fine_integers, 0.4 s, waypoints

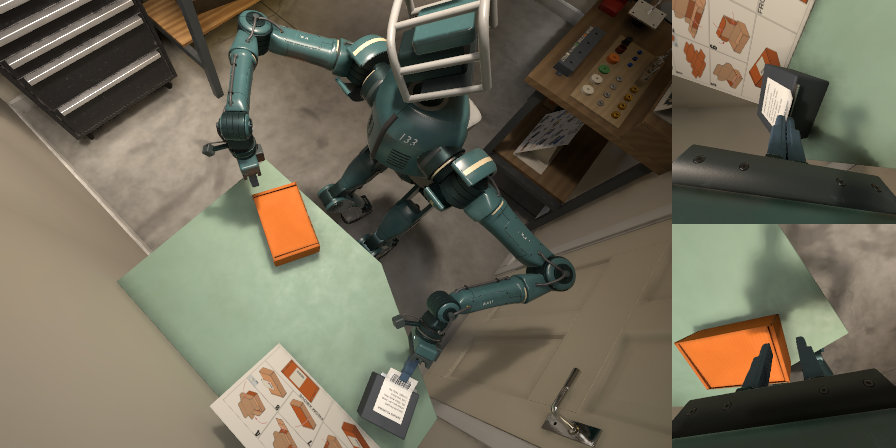R 479 -138 136, 3 10 -99, -21 -97 -10, 34. L 418 532 94, 72 45 -53, -45 -28 -85, 0. Base. Camera 579 326 981, -25 -24 -94, -83 55 8
47939,-13781,13636,-30200,3281,-214,3410,41773,53199,9399,-19135,10636,-5888,9,0,0,0

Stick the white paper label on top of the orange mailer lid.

47970,-13755,13667,-30203,3284,-214,3410,43643,53455,16865,-19483,10795,-5789,52,6,4,3
